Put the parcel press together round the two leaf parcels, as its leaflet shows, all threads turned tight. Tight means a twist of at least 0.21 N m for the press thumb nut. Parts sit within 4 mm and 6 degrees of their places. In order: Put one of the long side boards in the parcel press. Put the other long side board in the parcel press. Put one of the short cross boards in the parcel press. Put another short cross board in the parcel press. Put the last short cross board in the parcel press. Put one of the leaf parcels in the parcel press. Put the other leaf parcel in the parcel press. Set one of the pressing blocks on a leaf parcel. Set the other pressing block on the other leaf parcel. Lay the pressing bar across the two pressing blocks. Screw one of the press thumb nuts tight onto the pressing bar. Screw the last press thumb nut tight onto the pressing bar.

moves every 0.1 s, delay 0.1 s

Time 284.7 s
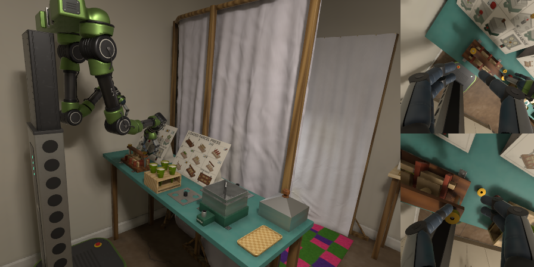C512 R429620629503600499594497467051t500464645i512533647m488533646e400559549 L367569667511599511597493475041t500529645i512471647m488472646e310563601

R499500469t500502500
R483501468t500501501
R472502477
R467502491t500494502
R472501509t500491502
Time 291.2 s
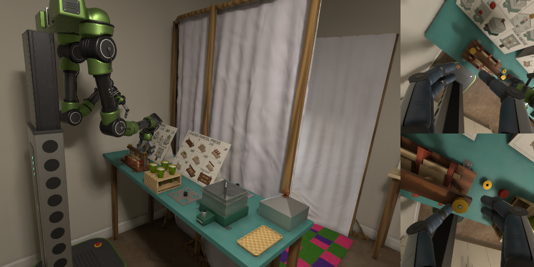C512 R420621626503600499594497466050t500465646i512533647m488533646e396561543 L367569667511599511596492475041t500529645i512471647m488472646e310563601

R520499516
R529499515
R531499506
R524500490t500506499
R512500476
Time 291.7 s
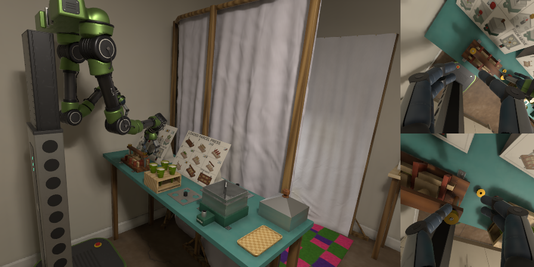C512 R430621629503600499594497466050t500465646i512533647m488533646e401559549 L367569667511599511596492475041t500529645i512471647m488472646e310563601

R495500469t500501500
R480500468
R470500477t500496501
R466501490t500492501
R474501509t500490502
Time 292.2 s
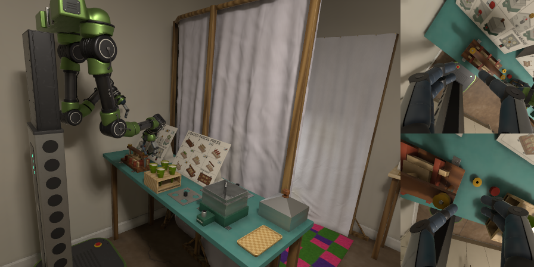C512 R424621619503600499594497466044t500472645i512533647m488533646e395562540 L367568666511599511596492475041t500529645i512471647m488472646e310563601

R486500523t500490501 L499500501
R504500530
R518499529t500499500
R527499518t500502500
R530499505t500505500
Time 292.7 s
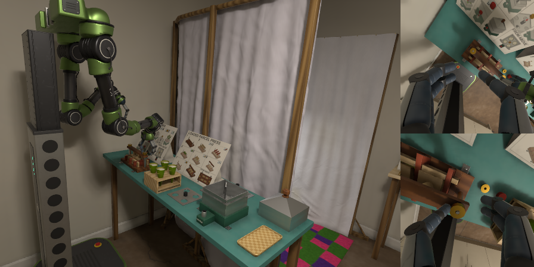C512 R425621630503600499594496467055t500461646i512533647m488533646e399560548 L367569667511599511596492475041t500529645i512471647m488472646e310563601

R522499489t500505500
R510499477
R494499470
R480500469
R469501476
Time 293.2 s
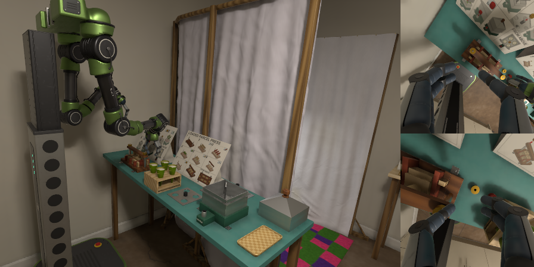C512 R429620623503600499594497466043t500473645i512533647m488533646e398561544 L367568667511599511596492475041t500529645i512471647m488472646e310563601

R466501489t500492501
R473501508t500489501
R484500521t500488501
R493500521t500494500
Rt500498500
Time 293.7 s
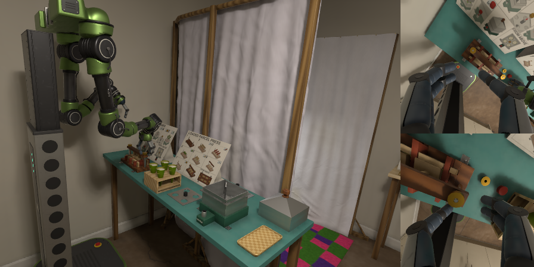C512 R420621625504600499594496466053t500463645i512533647m488533646e395561543 L367568666511599511596492475041t500529645i512471647m488472646e310563601

Rt500502500
Rt500503500
hold
hold
Rt500502500
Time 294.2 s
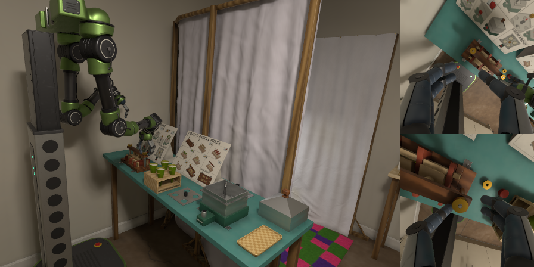C512 R420621626503600499594496466051t500465646i512533647m488533646e396561543 L367568666511599511596492475041t500529645i512471647m488472646e310563601

hold
R501500500t500502500
hold
hold
R500500499t500502500
hold
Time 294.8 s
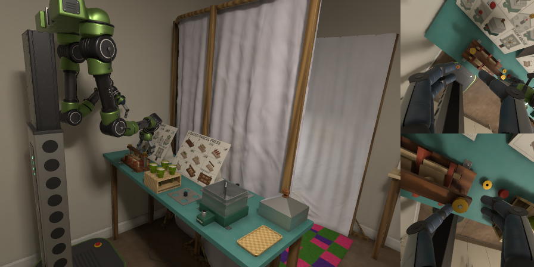C512 R420621626503600499594497467051t500465646i512533647m488533646e396561544 L367568666511599511596492475041t500529645i512471647m488472646e310563601

Rt500503500
hold
R499500500t500501500i500492500m500492500
R497500501i500488500m500488500
R495500502t500500499i500488500m500488500
R494500503i500488500m500488500
R493500503t500505499i500499499m500499499
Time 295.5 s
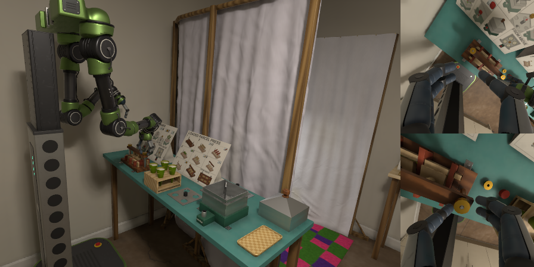C512 R419621627503600499594496466038t500466645i512521647m488520647e396561544 L367568666511599511596492475041t500529645i512471647m488472646e310563601

R493500503t500513498i500495498m500495498
R494500502t500506501i500496500m500496500
Rt500510501i500497501m500497501
Rt500509501i500498501m500503501
R498500500t500503499i500497499m500497499
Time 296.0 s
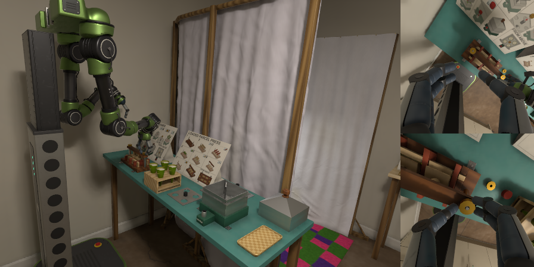C512 R417621628503600499594496466023t500478646i512517647m488519647e395561544 L367568666511599511596492475041t500529645i512471647m488472646e310563601

Rt500509496i500490496m500489496
Rt500511494i500487495m500485495
Rt500512495
Rt500513494i500486494m500485494
Rt500516493i500484493m500483493
R499499499500504500500
R499498499500508500500i500485494
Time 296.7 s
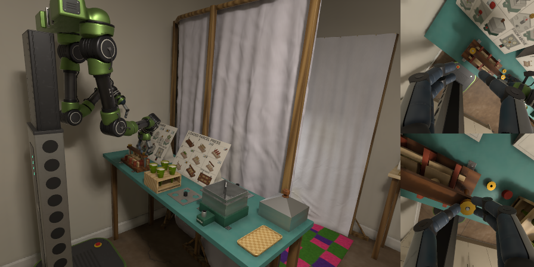C512 R417622628504600499594496466019t500480643i512515646m488517646e395561544 L367568666511599511596492475041t500529645i512471647m488472646e310563601

R499498500501514500500m500483493
R498498500501519500500
R498498500501523500500
R498498500500525501500
R498498500500525501500
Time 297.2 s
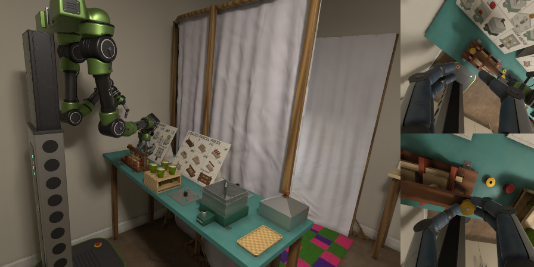C512 R418622628504600498584496446019t500480643i512515646m488518646e394562541 L367568666511599511596492475041t500529645i512471647m488472646e310563601

R499498500501525500500
R498498500501526500500
R498498500501526500500t500514494m500481492
R498498500501526500500
R498498500501525500500
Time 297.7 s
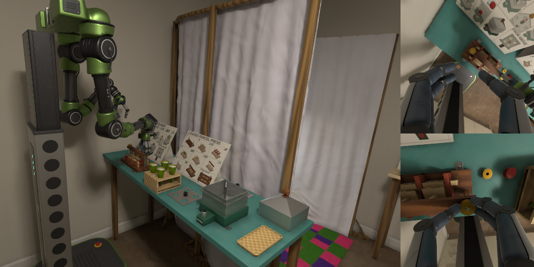C512 R418622628502600497561496421018t500481643i512514645m488519646e391562536 L367568666511599511596492475041t500529645i512471647m488472646e310563601

R498498500501521500500
R498498500501516500500
R498498500500512500500
R498498500500510500500
R497498500500509500500
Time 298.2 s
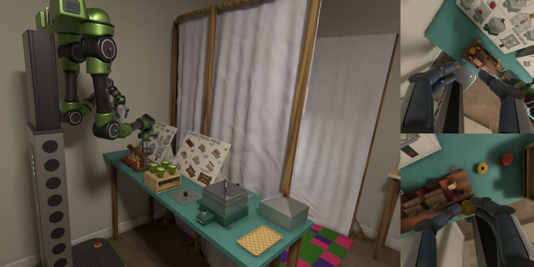C512 R418622628502600497540496409018t500481643i512513645m488519646e390563534 L367568666511599511596492475041t500529645i512471647m488472646e310563601

R497498500501509500500
R497498500501509500500
R497498500501510500500
R497498500500510500500t500514496i500488495m500479492
R497498500500510500500
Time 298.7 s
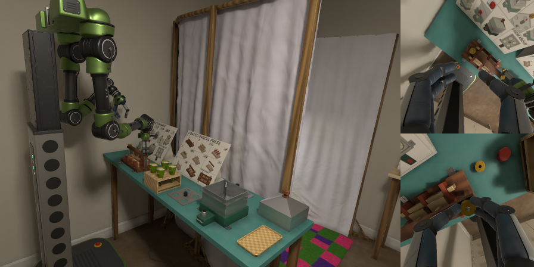C512 R418622628502600497530497405018t500481643i512513645m488519646e390563533 L367568666511599511596492475041t500529645i512471647m488472646e310563601

R497498501500509501500
R499499500500499500500
hold
hold
hold
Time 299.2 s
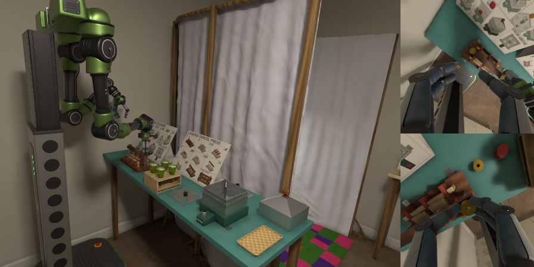C512 R418621628501600497527496404018t500481644i512513645m488519646e390563533 L367568666511599511596492475041t500529645i512471647m488472646e310563601

hold
Rt500512496i500490496m500482493
R499498500t500505498i500496498m500492497
Rt500499500i500501500m500501500
R498497500t500498500i500502500m500502500
Rt500497500i500503500m500503500
R498495499t500496500i500503500m500503500
R498486498t500489501i500515500m500511500
